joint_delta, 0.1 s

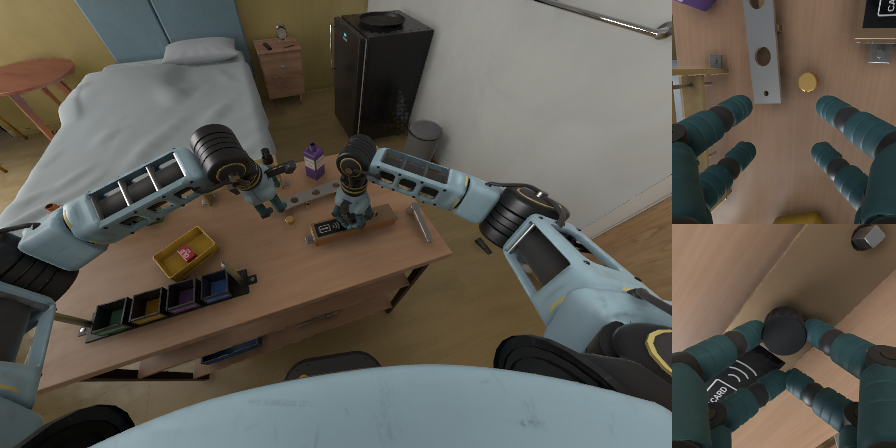R joints 63 30 -72 93 -113 95 8, 481 -103 56, 0 0 -100, -63 -78 0, 21, tips 18 -18 130, 19 19 131, -19 6 126, -19 -4 126. L joints 69 40 -70 112 -123 85 -102, 517 93 150, 42 -13 -90, -90 -21 -38, 41, tips 19 28 131, 19 -28 131, -19 -28 131, -19 28 131. Torso joints 679. Base. Camera 125 -10 568, 57 -8 -82, -14 -99 0

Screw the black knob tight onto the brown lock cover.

R479465540459470521884485t500519492i500470485m500485491r500514492 L500500500500500500500501t500500499i500500500m500500500r500500500 B500500500
